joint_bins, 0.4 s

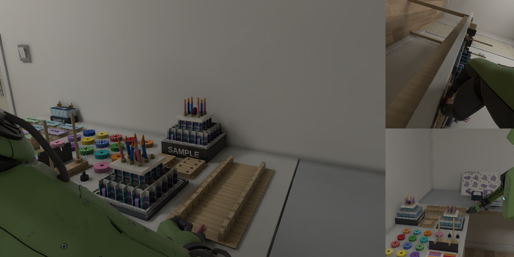R joints -38 67 55 75 -28, 319 -550 10, 94 -1 -34, 2 100 2, 6, tips 15 32 124, 15 62 125, 7 44 74, -10 40 66. Torso joints 716. Base. Camera -85 -731 367, 87 39 -29, 41 -91 0

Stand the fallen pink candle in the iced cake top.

128 128 128 127 128 15 128 128 128 128 128 128 128 128 128 128 128 128 129 128 128 128
